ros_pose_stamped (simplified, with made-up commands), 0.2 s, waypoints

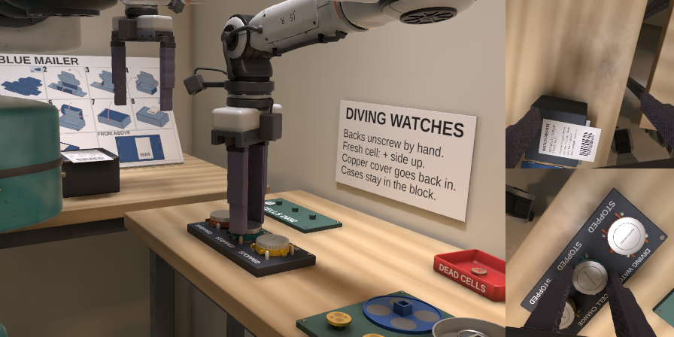R 403 -143 42, 0 -1 -100, 98 20 0, 44. L 526 234 180, 0 0 -100, 0 -100 0, 128. Base. Camera -191 -619 277, 77 61 -20, 62 -78 3
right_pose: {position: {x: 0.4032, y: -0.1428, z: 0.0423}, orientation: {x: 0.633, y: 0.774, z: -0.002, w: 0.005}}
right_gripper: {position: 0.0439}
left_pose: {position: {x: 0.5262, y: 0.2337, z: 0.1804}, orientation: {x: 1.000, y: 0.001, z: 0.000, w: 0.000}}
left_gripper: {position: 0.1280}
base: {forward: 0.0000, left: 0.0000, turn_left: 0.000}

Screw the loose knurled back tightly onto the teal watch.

right_pose: {position: {x: 0.4030, y: -0.1411, z: 0.0418}, orientation: {x: 0.645, y: 0.764, z: 0.000, w: 0.001}}
right_gripper: {position: 0.0509}
left_pose: {position: {x: 0.5263, y: 0.2333, z: 0.1803}, orientation: {x: 1.000, y: 0.001, z: 0.000, w: 0.000}}
base: {forward: -0.0002, left: 0.0001, turn_left: 0.000}
